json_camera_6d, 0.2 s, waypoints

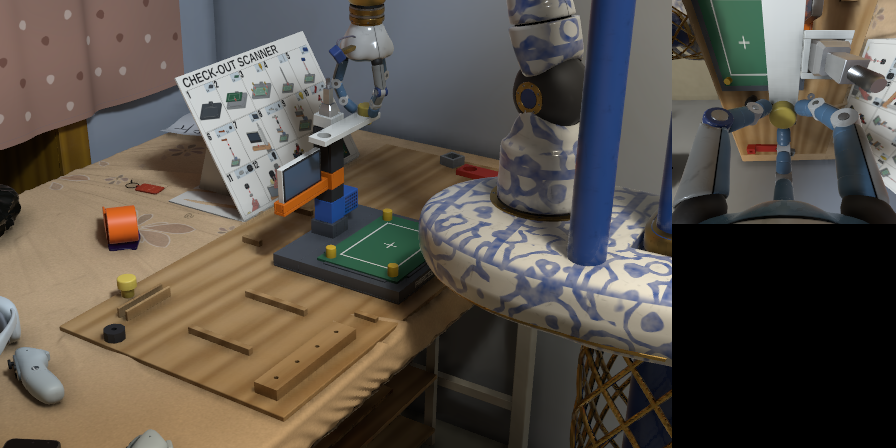R 53 -208 1808, 0 89 45, -43 -40 81, 32, tips 0 -25 147, 20 11 146, -21 12 147. Base. Camera 829, -1 -91 -42
{"arm": {"position": [0.053, -0.208, 1.808], "rotation": [-0.902, 0.198, -0.384, -0.432, -0.403, 0.807], "gripper": 0.032, "thumb": [0.000, -0.025, 0.147], "index": [0.020, 0.011, 0.146], "middle": [-0.021, 0.012, 0.147]}, "base": [0.000, 0.000, 0.000]}

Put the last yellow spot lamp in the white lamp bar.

{"arm": {"position": [0.053, -0.208, 1.809], "rotation": [-0.902, 0.198, -0.384, -0.432, -0.403, 0.807], "gripper": 0.042, "thumb": [0.000, -0.029, 0.147], "index": [0.025, 0.015, 0.146], "middle": [-0.024, 0.014, 0.147]}, "base": [0.000, 0.000, 0.000]}
